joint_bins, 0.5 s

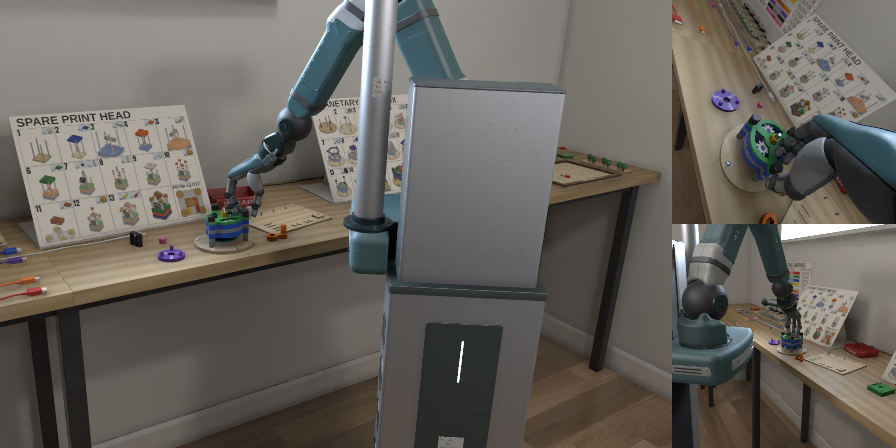R joints -66 20 130 -7 0, 242 440 83, 0 0 -100, 41 91 0, 27, tips 15 25 125, 24 67 125, 6 66 125. Torso joints 610. Base. Camera -1191 221 558, 94 1 -33, 2 -100 4

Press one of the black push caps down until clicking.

128 123 128 133 128 83 128 132 128 127 125 128 128 126 128 128 128 128 128
